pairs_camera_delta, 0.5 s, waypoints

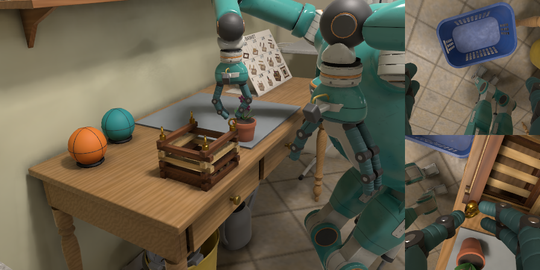R 83 -63 1016, 5 92 39, -98 -4 21, 17, tips 0 -18 145, 12 15 146, -12 17 146. L 217 54 606, 5 92 39, -62 -28 73, 126, tips 0 75 145, 12 -74 147, -12 -74 147. Base. Camera 514, -5 -92 -39

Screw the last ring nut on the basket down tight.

R: position x=+6 y=-1 z=+3 rotation rx=-3.3 ry=-62.8 rz=-27.0 grip=+3 thumb thumb_x=+0 thumb_y=-1 thumb_z=+0 index index_x=+0 index_y=+2 index_z=+0 middle middle_x=+0 middle_y=+0 middle_z=+0 | L: position x=+0 y=+0 z=+0 | base forward=+0 left=+0 turn_left=+0.0
